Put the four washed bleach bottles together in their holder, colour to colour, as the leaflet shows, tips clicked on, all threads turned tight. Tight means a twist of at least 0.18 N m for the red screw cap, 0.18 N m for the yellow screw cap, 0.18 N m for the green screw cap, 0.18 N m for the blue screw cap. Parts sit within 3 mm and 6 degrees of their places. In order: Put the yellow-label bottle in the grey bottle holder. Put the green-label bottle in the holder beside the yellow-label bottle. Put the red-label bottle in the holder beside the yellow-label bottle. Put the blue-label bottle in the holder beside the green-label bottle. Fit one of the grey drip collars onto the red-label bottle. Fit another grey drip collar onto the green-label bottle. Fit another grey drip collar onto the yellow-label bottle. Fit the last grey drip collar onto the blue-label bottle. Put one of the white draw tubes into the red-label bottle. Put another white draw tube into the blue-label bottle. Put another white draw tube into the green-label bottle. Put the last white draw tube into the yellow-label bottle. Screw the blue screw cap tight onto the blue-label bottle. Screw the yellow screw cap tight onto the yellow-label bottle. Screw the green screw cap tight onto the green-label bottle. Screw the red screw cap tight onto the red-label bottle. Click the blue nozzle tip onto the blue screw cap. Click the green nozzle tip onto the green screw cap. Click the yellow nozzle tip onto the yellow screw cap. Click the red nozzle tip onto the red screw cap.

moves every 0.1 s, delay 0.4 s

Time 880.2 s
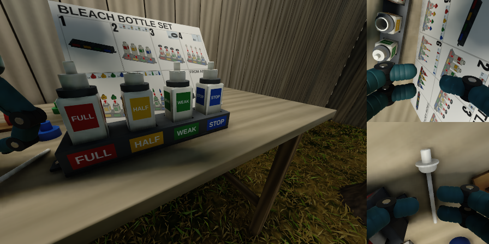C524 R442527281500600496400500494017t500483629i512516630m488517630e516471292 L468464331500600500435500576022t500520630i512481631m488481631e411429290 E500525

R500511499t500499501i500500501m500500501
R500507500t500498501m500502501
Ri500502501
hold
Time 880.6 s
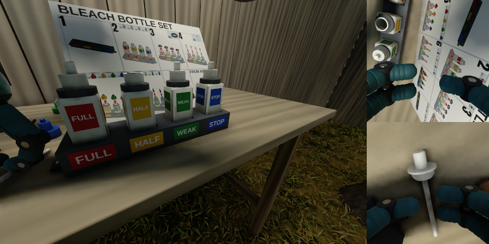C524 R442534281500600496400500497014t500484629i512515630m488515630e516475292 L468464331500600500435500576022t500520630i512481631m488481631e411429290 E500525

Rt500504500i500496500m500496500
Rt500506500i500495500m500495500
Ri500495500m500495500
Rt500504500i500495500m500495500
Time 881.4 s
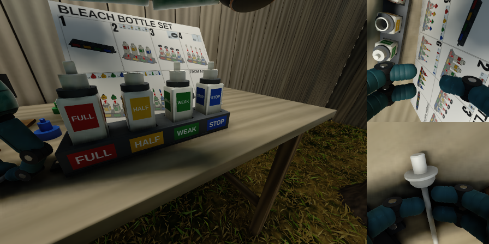C524 R442536281500600496400500497005t500489629i512510631m488511631e516476291 L468464331500600500435500576022t500520630i512481631m488481631e411429290 E500525

Rt500505497i500499498m500497498
Rt500506497i500498498
Ri500497499m500497499
Rt500504498
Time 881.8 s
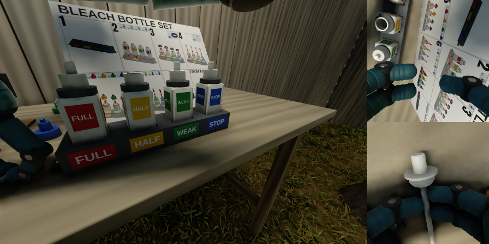C524 R442536281500600496400500497004t500488629i512508630m488509631e516476291 L468464331500600500435500576022t500520630i512481631m488481631e411429290 E500525

Rm500496498
Ri500496498
hold
hold
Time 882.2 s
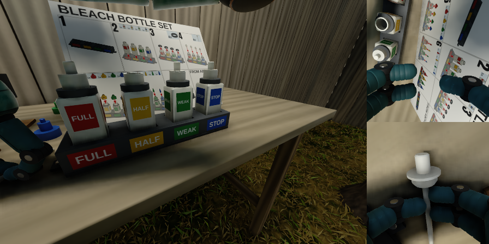C524 R442536281500600496400500497002t500490628i512508630m488509630e516476291 L468464331500600500435500576022t500520630i512481631m488481631e411429290 E500525

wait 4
R500493500
R500484500
R500471500
R500460500e499476502
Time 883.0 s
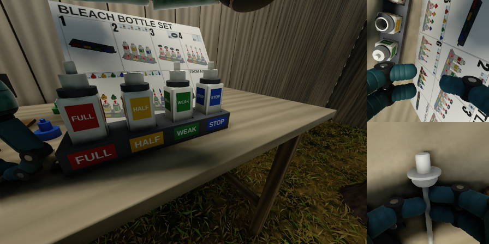C524 R442536281500600496400500497002t500490628i512508630m488509630e516476291 L468464331500600500435500576022t500520630i512481631m488481631e411429290 E500525

R502454500499503503500e506474506
R504455500497506506500
R510458502494510509500
R513462502493512512500
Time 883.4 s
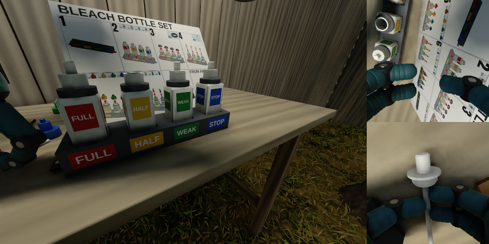C524 R442527281500600496400500497002t500490628i512508630m488509630e516469292 L468464331500600500435500576022t500520630i512481631m488481631e411428290 E500525

R515467503492512513500
R516469503492512512500
R515473503491512512500
R513476503490512512500
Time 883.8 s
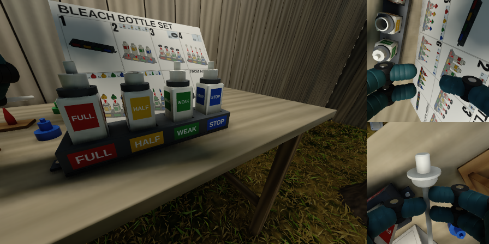C524 R445506282486599491401487511002t500490628i512508630m488509630e526464297 L468464331500600500435500576022t500520630i512481631m488481631e411429290 E500525

R512479504489512511500
R512482505489511511500
R512485505489511511500
R511488505488511511500
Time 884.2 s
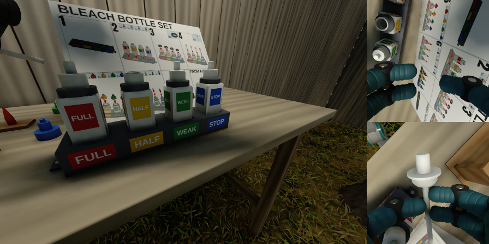C524 R451494283465592483409472531002t500490628i512508630m488509630e540467302 L468464331500600500435500576022t500520630i512481631m488481631e411429290 E500525

R511490506487510511500
R512492506487509511500t500504499i500495497
R513495507486509510500
R513497508486509510500e527524493 L500500499
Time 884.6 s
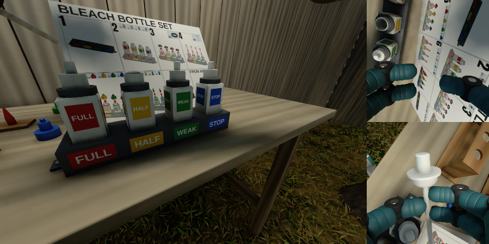C524 R456487285447581476422464551002t500490628i512508630m488509630e552474304 L468464331500600500435500576022t500520630i512481631m488481631e411429290 E500525

R513498509486508510500e527525491 L501498496
R514499510485507510500 L502496491
R515501511484507510500 L504494484500501500500
R515501512485507510500 L505491479
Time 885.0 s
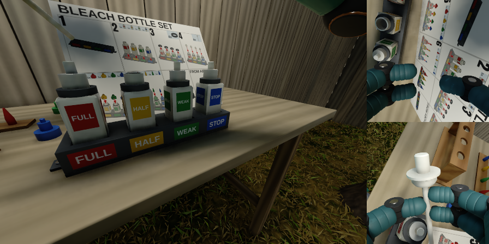C524 R461484288432566469436465568002t500490629i512508630m488509630e564484302 L468464331500600500435500576022t500520630i512481631m488481631e411429290 E500525

R514500512484506509500 L506490474500501500500
R513499513484505509500 L507490471e496488491
R514499515484504509500 L509492470500501500500e498490493
R514499515484504509500 L511496471e500494496
